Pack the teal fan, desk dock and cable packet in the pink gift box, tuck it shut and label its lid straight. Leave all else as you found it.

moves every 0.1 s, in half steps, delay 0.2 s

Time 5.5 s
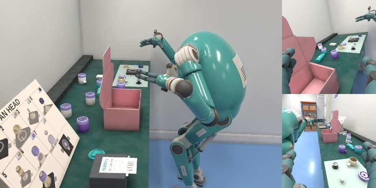C523 R519599696477507403403493523126t500425646i512574647m488574647e584649748 L515602545447506585582528549126t500575645i512426647m488426647e585649532

hold
R500494500e505490506 L500494500e492500502
R502478499501500502500e511470515 L502482499501500502500e478498506
R502462499e515448517 L502464499e468488506
R500448500501500502500e514436516 L502452499e466476502
R500444500e512432512 L502444499501500502500e469468499
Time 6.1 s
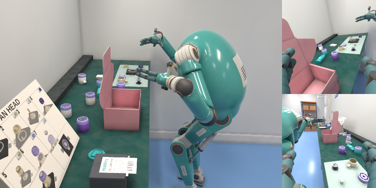C523 R520594696477507403403491523126t500425646i512574647m488574647e586643750 L515598544447505585582529550126t500575645i512426647m488426647e581648533

R502448499e511438506 L499448498e474466501
R502454499e513442500 L500456500e479466503
R500458500e514444496 L500460500e480468505
R500460500e515444495 L500458500e480466505
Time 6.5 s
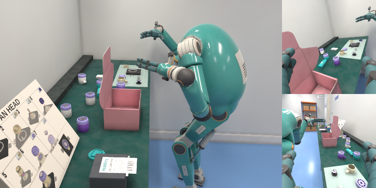C523 R520582696477507403403491522126t500425646i512574647m488574647e588629752 L515587544447504585582529550126t500575645i512426647m488426647e575641533

R500464500e516446492 L500460500e480466505
R498480501e520452486 L498472501499498498500e483470510
R496500502498500496500e516474488 L496490502498498496500e487482510
R496508502 L498502501e494494505
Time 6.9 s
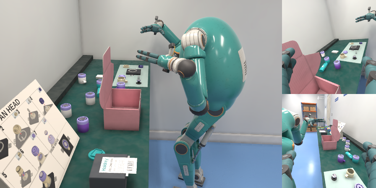C523 R520575696477507403403491522126t500425646i512574647m488574647e592618750 L515579544447505585582529550126t500575645i512426647m488426647e571634534

L500504500499500498500
hold
hold
hold
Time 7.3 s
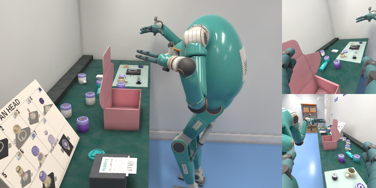C523 R519576696477506403403493522126t500425646i512574647m488574647e593617749 L515579545447506585582528550126t500575645i512426647m488426647e570633535

B498503507
B495509521
R501498497 B491517537
B487524551
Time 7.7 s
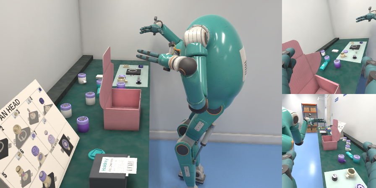C523 R518576693480506402402493520126t500425646i512574647m488574647e590617748 L517579541445506583581528552126t500575645i512426647m488426647e573633532

B484529562
B483531568
B483530568
B484528564
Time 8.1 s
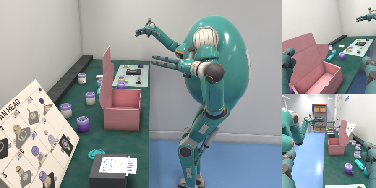C523 R510576664497507400400493502126t500425646i512574647m488574647e571617731 L536579515431506572571528565126t500575645i512426647m488426647e592633516

B486525556
B489519543
B493512527
hold
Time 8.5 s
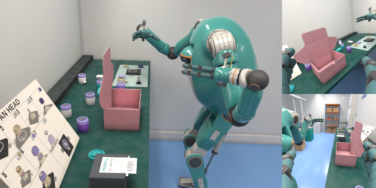C523 R508576636514507401401493485126t500425646i512574647m488574647e556617713 L558579493420506559558528576126t500575645i512426647m488426647e614633504

hold
hold
hold
hold
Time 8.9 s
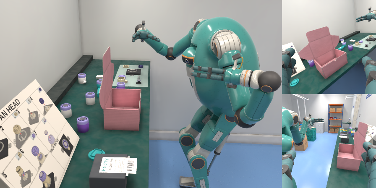C523 R507576634516507401402493484126t500425646i512574647m488574647e555617711 L561579492419506558557528577126t500575645i512426647m488426647e616633503

hold
hold
hold
hold
R495500498500502500500
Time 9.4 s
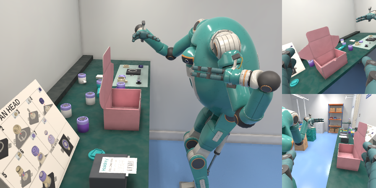C523 R507576634516507401402493484126t500425646i512574647m488574647e555617711 L561579492419506558557528577126t500575645i512426647m488426647e616633503

R488502497501506502500
R479506497502510504500
R470506496501514506500
R461508496502516508500
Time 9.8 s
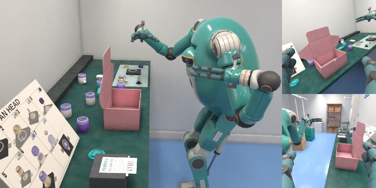C523 R505577633511507401401491488126t500425646i512574647m488574647e555617711 L561579492419506558557528577126t500575645i512426647m488426647e616633503

R452510496502520510500e496496502
R444510497503524512500e497494503
R436512499504528514500e499496503
R428514502506532517500e498498501
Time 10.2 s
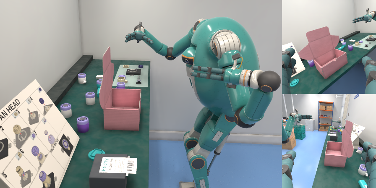C523 R494578632496509400401484502126t500425646i512574647m488574647e554616711 L561579492419506558557528577126t500575645i512426647m488426647e616633503

R424514507507534521500e498498501
R418512514509536524500e496498502
R413510520510538526500e496496500
R411510526512540530500e497496499
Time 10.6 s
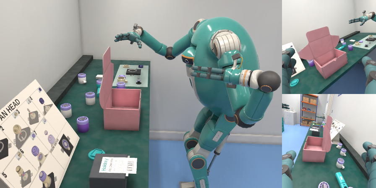C523 R477581633471511405408469525126t500425646i512574647m488574647e553616710 L561579492419506558557528577126t500575645i512426647m488426647e616633503

R411502532514542535500e496496502
R413500540518544540500e496498502
R415494546520544544500e496496500
R421482549524542548500e496494500
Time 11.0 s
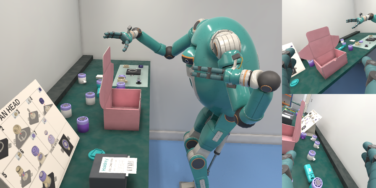C523 R457583640441509420430445545126t500425646i512574647m488574647e552615710 L561579492419506558557528577126t500575645i512426647m488426647e616633503

R429476551528542551500e493494499
R439470550530540556500e493496499
R451458547534538559500e493496499
R466452540537536562500e492496497
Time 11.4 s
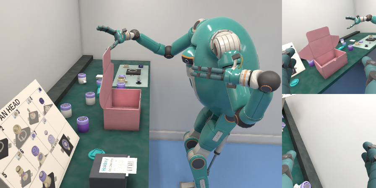C523 R441577652419494442473416547126t500425646i512574647m488574647e551613710 L561579492419506558557528577126t500575645i512426647m488426647e616633503

R478442530542534567500e492496497
R494440516544530568500
R511438499548524570500
R523440483552522571500
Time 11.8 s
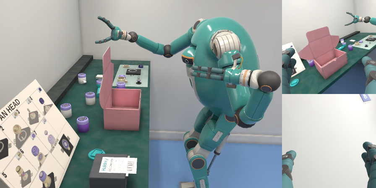C523 R435565659415468458526405519126t500425646i512574647m488574647e549612710 L561579492419506558557528577126t500575645i512426647m488426647e616633503

R535446466555518572500e489490496
R545458450556512573500e489490496
R557476436558506574500e488488499
R563496427562504573500e488490499
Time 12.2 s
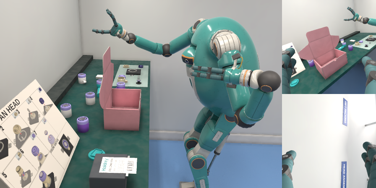C523 R443552652434444450572434478126t500425646i512574647m488574647e547610710 L561579492419506558557528577126t500575645i512426647m488426647e616633503

R566510419563500570500e487486500
R565520417565496569500e484482499
R562532419566496567500e482478499
R554540427565494565500e480474500
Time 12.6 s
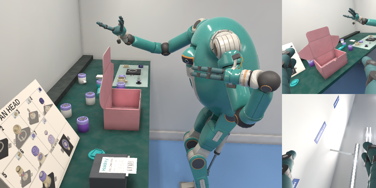C523 R458554634464446424592495460126t500425646i512574647m488574647e544607709 L561579492419506558557528577126t500575645i512426647m488426647e616633503

R547552434564494563500e478472501
R537564446565492560500e478472501
R527576459566492558500e480472500
R517582475567492555500e482472499
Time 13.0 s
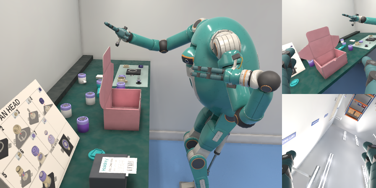C523 R469565619487477404581554476126t500425646i512574647m488574647e540602709 L561579492419506558557528577126t500575645i512426647m488426647e616633503

R508586490567490550500e484472499
R498586505566490547500e484472499
R489584518564490543500e484474499
R482580533564492539500e485474500
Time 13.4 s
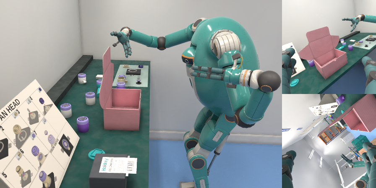C523 R471585616494522403553584515126t500425646i512574647m488574647e536597709 L561579492419506558557528577126t500575645i512426647m488426647e616633503

R476572544565494536500e487474500
R471560553562494533500e488474499
R469552561560494530500e488476497
R466544569558496526500e488478499
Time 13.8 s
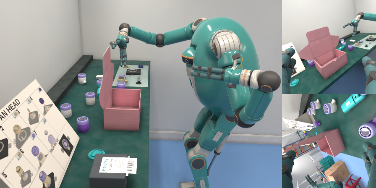C523 R466601625487561422528578556126t500425646i512574647m488574647e533591708 L561579492419506558557528577126t500575645i512426647m488426647e616633503

R465532571555498523500e488478499
R465522573553500520500e490480498
R466510575550502519500e490480498
R470504573547502516500e493482499
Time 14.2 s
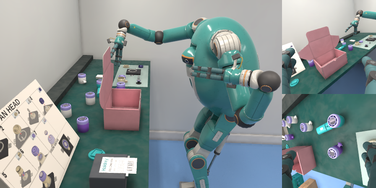C523 R458610641475584452514552584126t500425646i512574647m488574647e531587708 L561579492419506558557528577126t500575645i512426647m488426647e616633503

R475498569543504513500e493484499
R477492564539504513500e495484498
R479488560535504510500e495486498
R482484557533506509500e495486498
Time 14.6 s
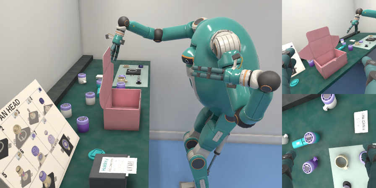C523 R452610657464592482512524596126t500425646i512574647m488574647e530584708 L561579492419506558557528577126t500575645i512426647m488426647e616633503

R488488550528506507500e496490500
R488482541523504507500e497490499
R492484535520504506500e497492497
R494488529517504503500e497494499
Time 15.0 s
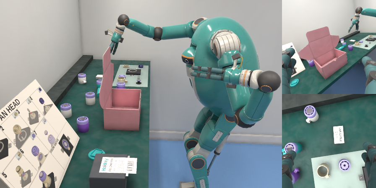C523 R448606669459591502515504599126t500425646i512574647m488574647e529581708 L561579492419506558557528577126t500575645i512426647m488426647e616633503

R496490524514504502500e497494499
R497492517510502502500e497496499
R497492508505502502500
hold
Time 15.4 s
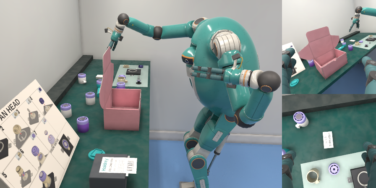C523 R447604674457589513518494598126t500425646i512574647m488574647e529580708 L561579492419506558557528577126t500575645i512426647m488426647e616633503

R500500500
hold
hold
R500528500t500502500i500498500m500498500
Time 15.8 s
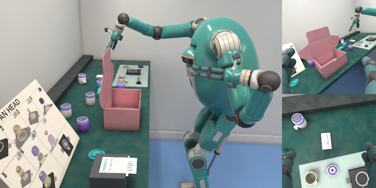C523 R447604674457589514518493598126t500425646i512574647m488574647e529580708 L561579492419506558557528577126t500575645i512426647m488426647e616633503

R500560500t500511500i500489500m500489500
R500588500t500512500i500488500m500488500
R496596502t500511500i500489500m500489500
R491594504t500508499i500490499m500490499
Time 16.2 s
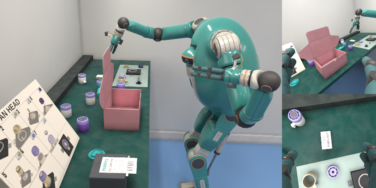C523 R447615674457589514518493598114t500434646i512565647m488565647e531585708 L561579492419506558557528577126t500575645i512426647m488426647e616633503

R485582505t500506500i500489500m500489500
R481566507t500505500i500489500m500489500e504530485
R481548507t500506500i500488500m500488500
R488526503t500507500i500489500m500489500
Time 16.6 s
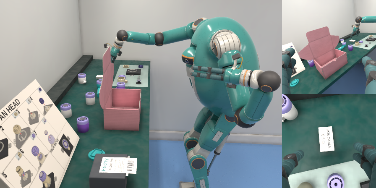C523 R444633676457589514519493598093t500442646i512552647m488552647e532592706 L561579492419506558557528577126t500575645i512426647m488426647e616633503

R495508503t500508500i500489500m500489500
Rt500508500i500495500m500495500
Rt500509500i500495500m500495500
Rt500509500
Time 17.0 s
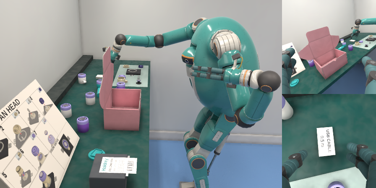C523 R442636676457589514518493598073t500451646i512540647m488540647e532594705 L561579492419506558557528577126t500575645i512426647m488426647e616633503

R493508499500498500500t500504500i500499500m500499500
R480524496500496500500t500504499i500493499m500493499
R472538496500496500500t500503500i500499500m500498500
R471542500t500506499i500496499m500496499
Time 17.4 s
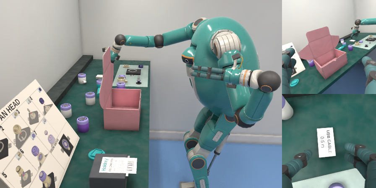C523 R440638676457589513517494598063t500458646i512538647m488538647e531594703 L561579492419506558557528577126t500575645i512426647m488426647e616633503

R478538501500498500500t500503500i500502500m500502500
R484532503t500501500
R490522502
hold
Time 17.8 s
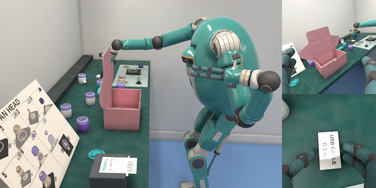C523 R435647676457589513516494599057t500462645i512536646m488536646e529596699 L561579492419506558557528577126t500575645i512426647m488426647e616633503

hold
R500500500
hold
Rt500505500i500495500m500495500
hold
Rt500505500
